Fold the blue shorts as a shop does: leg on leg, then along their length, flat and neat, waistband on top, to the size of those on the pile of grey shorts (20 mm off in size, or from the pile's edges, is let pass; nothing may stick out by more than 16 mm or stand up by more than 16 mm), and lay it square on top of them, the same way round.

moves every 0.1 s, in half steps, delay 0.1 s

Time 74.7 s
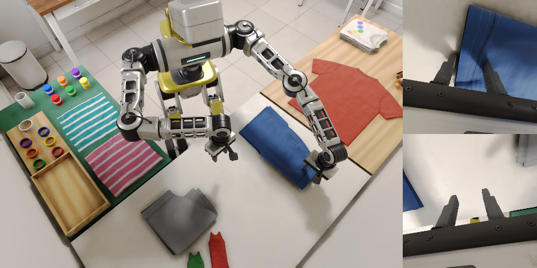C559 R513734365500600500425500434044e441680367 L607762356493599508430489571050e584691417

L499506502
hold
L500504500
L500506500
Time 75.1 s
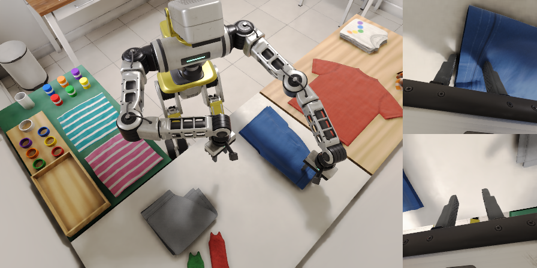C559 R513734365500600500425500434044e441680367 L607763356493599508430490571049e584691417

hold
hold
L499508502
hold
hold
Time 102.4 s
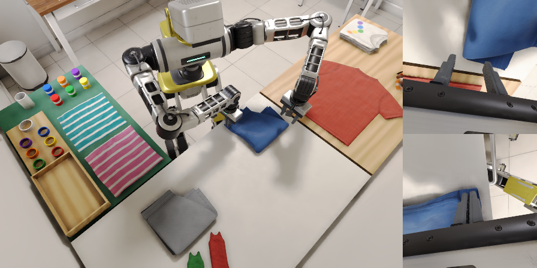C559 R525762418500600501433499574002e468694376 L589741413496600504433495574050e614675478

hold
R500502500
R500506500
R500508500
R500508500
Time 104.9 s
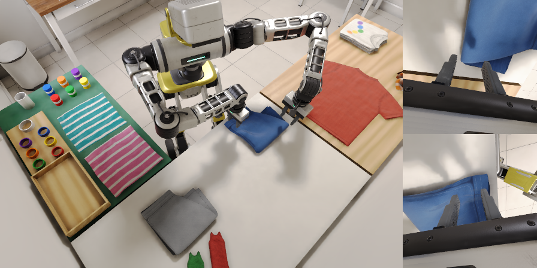C559 R532750412502600508433495574040e468690375 L589745413485599500434490575046e614677481

R554490453512500496500 L500510500497502509500
R550496458512500496500 L500512500497500509500
R547502459511500497500 L499512502496500511500
R545506460511498499500 L500510500494500511500
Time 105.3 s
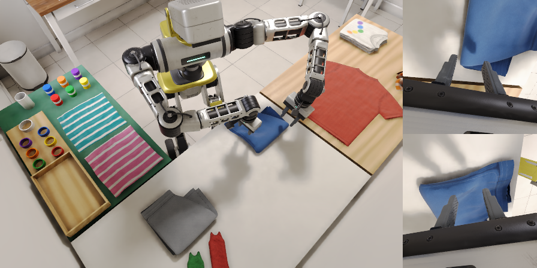C559 R545747401505598519432489573046e473691378 L589747413476597498436486576046e614679484

R542510461509498499500 L500508500497500509500
R542510463509500497500 L500508500497502508500
R539512466509500497500 L500510500497502508500
R535514472507498498500 L499508502497500508500
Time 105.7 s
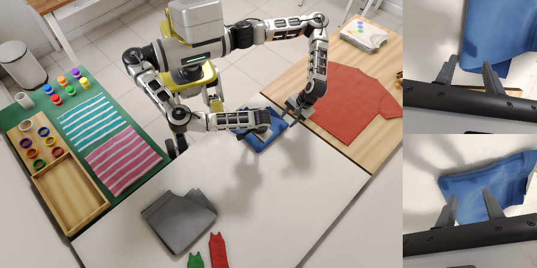C559 R553749394505596526432485571046e479693382 L589749413470595495437484576046e614680485

R530516474504500499500 L500506500497500508500
R521514480504500499500 L500506500498500506500
R510508489503500499500
hold
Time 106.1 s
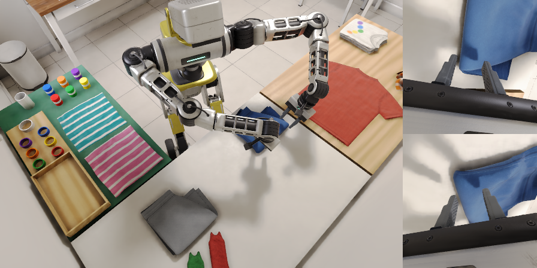C559 R560752388505595531431481570046e487694390 L589751413465594494438482577046e614680486

hold
hold
R501500498501500498495 L500504500500500500495
R503502497504500495500 L497510501
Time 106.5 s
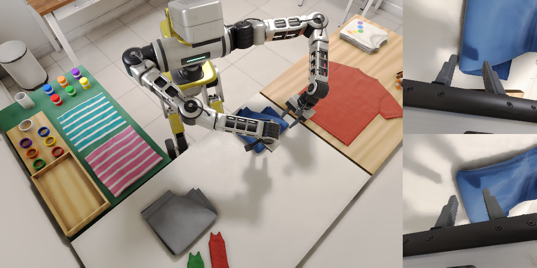C559 R560752388506595531431482570046e487694390 L589751413465593494438482577046e614680486

R504504495506500494500 L497516501
R503508497506500494500 L496520501
R505510497507500492500 L497522501
R504514499507500492500 L497522501
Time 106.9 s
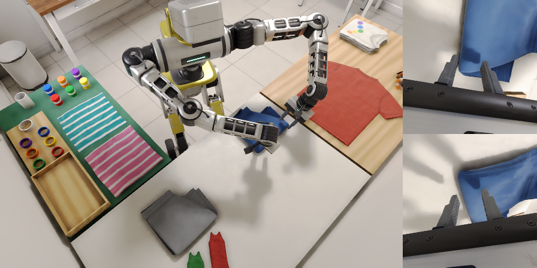C559 R561753387510593535430482569041e487696390 L588755413465593494438482577041e614681485

R502518501 L498520499
R499522502 L497518501
R499524502 L497516501499500502500
R500524500 L497514501
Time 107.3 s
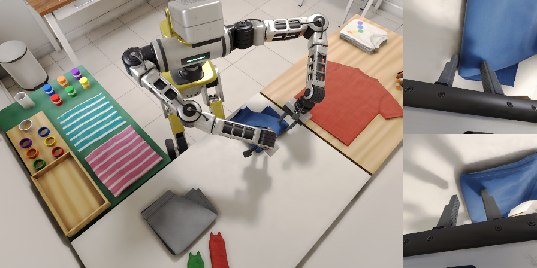C559 R561757387513592537429482568041e486698390 L588758413465593494438482577041e614681484

R500516500 L498508499
hold
L500500500
hold
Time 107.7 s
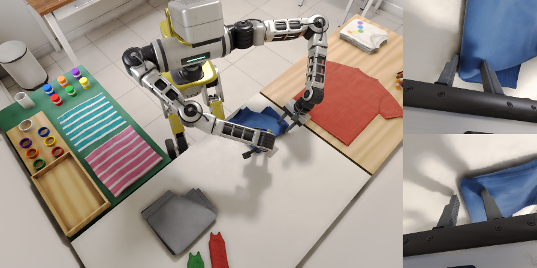C559 R561760387513592537429482568041e487699391 L587760413464593494439482577041e614681483

hold
R502502501 L498502499
R501504503 L498506499
R501506504 L498508499
R501508503 L498506499
L498506499
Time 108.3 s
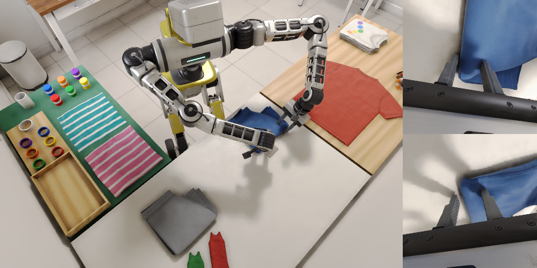C559 R561761388513592537429482568041e487700391 L587761413464593494439482577041e614682483

L496506501
R499504502 L496508501
R501506503
L497506501
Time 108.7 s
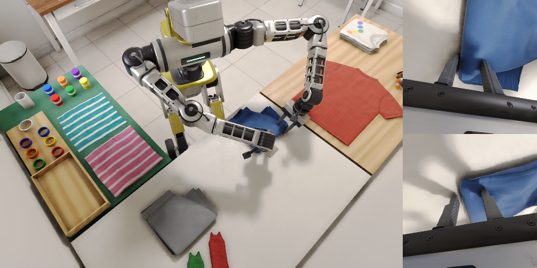C559 R562762388513592537429482568041e487700392 L587762413465593493438482577041e614682482

R502504501
R501506503
hold
hold
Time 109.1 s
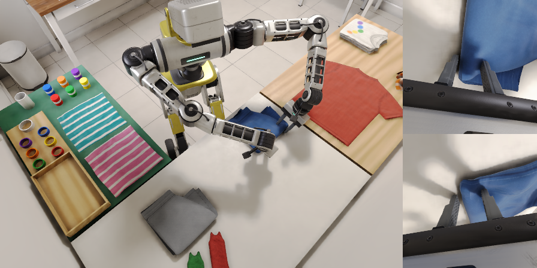C559 R562762388513592537429483569040e487700392 L587762413465593493438483577041e614682482

hold
R499506502503500499495 L497506501502500501495
L495504503
R496504505500500500495 L494504504501502503493
R496504507 L494504504
